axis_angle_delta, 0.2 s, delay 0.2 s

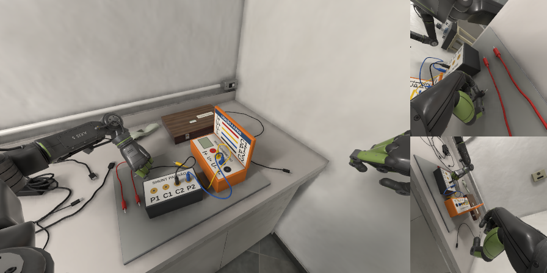R 385 -197 1191, 48 12 -87, 26 93 27, 14, tips 17 27 106, 17 68 108, 6 44 74, -10 40 66, -21 39 60. L 409 386 926, 21 -14 -97, 52 85 -1, 2, tips 18 -34 107, 18 -58 108, 7 -44 67, -10 -41 59, -22 -41 54. Base. Camera 103 30 1439, 74 26 -63, 33 -94 0

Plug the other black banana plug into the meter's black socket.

right position: 0.1 0.0 0.0; gripper: 1.4; thumb: 0.0 0.0 0.0; index: 0.0 0.0 0.0; middle: 0.0 0.0 -0.1; ring: 0.0 0.0 -0.1; little: 0.0 0.0 0.0
left position: 1.1 0.0 -0.4; rotation: 0.32 0.80 0.51 27.6; gripper: 0.0; thumb: 0.0 -0.2 -0.1; index: 0.0 0.3 -0.1; middle: 0.0 0.0 -0.1; ring: 0.0 0.0 0.0; little: 0.0 0.0 0.0
base: 0.0 0.0 0.0
